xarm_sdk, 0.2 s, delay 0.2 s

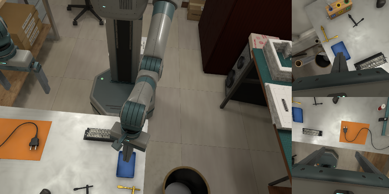R 659 -244 260, 0 0 -100, 0 -100 0, 128. L 816 124 77, 20 -6 -98, -30 -96 0, 1. Camera 1082 159 892, -56 2 -83, -7 100 7
right.set_servo_cartesian([659.3, -244.2, 260.1, -180.0, 0.1, 0.0])
right.set_gripper_position(850)
left.set_servo_cartesian([816.4, 124.0, 76.5, -179.8, -12.1, -17.2])
left.set_gripper_position(6)

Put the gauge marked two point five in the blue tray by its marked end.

right.set_servo_cartesian([659.6, -244.2, 259.9, -180.0, 0.0, 0.0])
left.set_servo_cartesian([823.0, 128.1, 48.8, -179.2, -12.6, -19.3])
left.set_gripper_position(0)
